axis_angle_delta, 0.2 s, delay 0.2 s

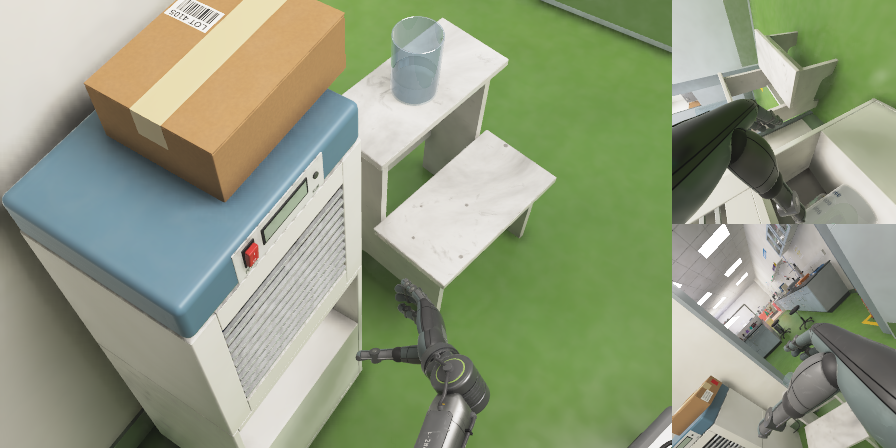R 722 -61 724, -12 97 -19, 99 12 2, 114, tips 18 -13 147, 25 124 148, 5 125 149, -15 125 145, -33 123 122. L 478 603 143, 50 71 -49, -72 66 22, 114, tips 10 18 144, 26 -129 146, 5 -135 148, -16 -136 142, -37 -131 117. Camera -106 766 1447, 53 -8 -84, -19 -98 -3

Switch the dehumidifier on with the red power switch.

right position: 0.0 0.0 0.0; rotation: 0.33 -0.94 0.01 0.1
left position: 0.4 -2.4 7.3; rotation: 0.21 0.95 -0.25 17.4; thumb: -0.1 0.1 0.0; index: 0.0 -0.4 -0.2; middle: 0.0 0.0 0.0; ring: 0.0 0.1 0.0; little: 0.0 0.0 0.0
